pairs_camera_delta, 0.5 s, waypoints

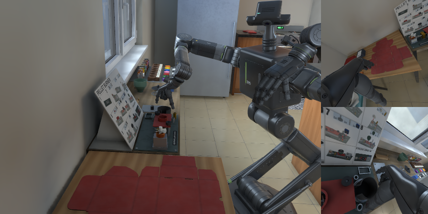R 22 -15 1523, -2 94 35, -72 -26 64, 71, tips 15 -12 123, 16 106 123, 6 43 76, -10 40 66, -21 39 59. L 357 -28 916, -2 93 36, 96 -8 27, 96, tips 15 12 123, 21 -106 124, 4 -106 125, -13 -107 122, -28 -104 102. Base. Camera 630, 2 -93 -36

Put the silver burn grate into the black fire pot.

R: position x=+6 y=-34 z=+56 rotation rx=+0.1 ry=-0.5 rz=-0.3 grip=-26 thumb thumb_x=+0 thumb_y=+15 thumb_z=+1 index index_x=-1 index_y=-24 index_z=+2 middle middle_x=+0 middle_y=+0 middle_z=-2 ring ring_x=+0 ring_y=+0 ring_z=+0 little little_x=+0 little_y=+0 little_z=+0 | L: position x=+0 y=+0 z=+0
